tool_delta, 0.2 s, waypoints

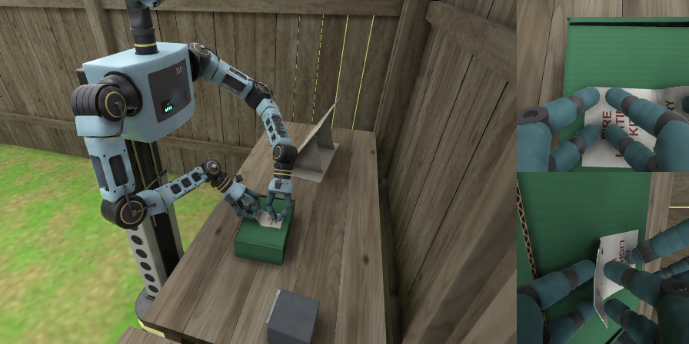R -14 701 794, 72 67 -19, 65 -74 -17, 5, tips 19 -13 129, 19 8 128, -19 9 128, -19 -12 130. L 62 701 768, -13 82 -56, -97 2 26, 4, tips 18 10 131, 19 -10 131, -19 -10 131, -19 9 132. Base. Camera 808, 0 56 83, 100 1 0

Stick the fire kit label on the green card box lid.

R500500500500500500504t500501499i500505501m500505501r500501500 L497499504500500500499t500500500i500500500m500497501r500499500
